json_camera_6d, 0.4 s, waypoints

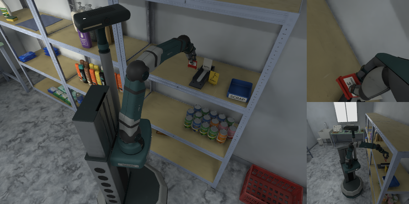R 251 -258 1246, 31 69 65, 37 -72 59, 0, tips 15 37 124, 20 53 125, 4 51 126. Base. Camera 768, -2 -72 -69
{"arm": {"position": [0.251, -0.258, 1.246], "rotation": [-0.878, -0.057, 0.475, 0.365, -0.720, 0.590], "gripper": 0.000, "thumb": [0.015, 0.037, 0.124], "index": [0.020, 0.053, 0.125], "middle": [0.004, 0.051, 0.126]}, "base": [0.000, 0.000, 0.000]}

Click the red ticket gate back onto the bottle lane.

{"arm": {"position": [0.262, -0.206, 1.171], "rotation": [-0.852, -0.012, 0.524, 0.390, -0.682, 0.619], "gripper": 0.000, "thumb": [0.017, 0.053, 0.118], "index": [0.020, 0.043, 0.121], "middle": [0.005, 0.044, 0.122]}, "base": [0.000, 0.000, 0.001]}
